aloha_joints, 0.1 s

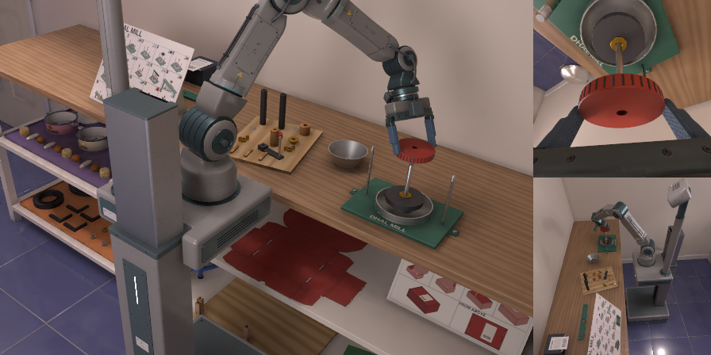R joints 11 31 -31 99 -23 51 -83, 425 -389 209, -28 -47 -84, 86 -50 -1, 100. Torso joints 591. Base. Camera -876 -844 929, 69 49 -53, 60 -80 4
[0.184, 0.545, -0.543, 1.736, -0.393, 0.894, -1.451, 0.91, 0.591, 0.000, 0.000, 0.000]

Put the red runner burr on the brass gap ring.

[0.179, 0.543, -0.545, 1.738, -0.398, 0.896, -1.446, 0.82, 0.591, 0.000, 0.000, 0.000]
